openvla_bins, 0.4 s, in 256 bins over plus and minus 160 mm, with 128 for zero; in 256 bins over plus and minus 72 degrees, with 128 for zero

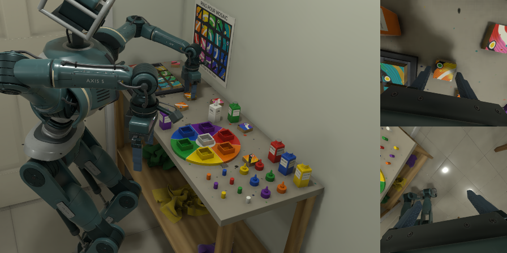R -119 67 1052, -7 84 53, -15 52 -84, 110. L -1 -162 1941, -7 84 53, 42 51 -75, 60. Base. Camera 923, 7 -84 -53

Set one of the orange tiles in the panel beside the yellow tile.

128 128 128 128 128 128 255 128 133 131 128 128 128 93 128 128 128
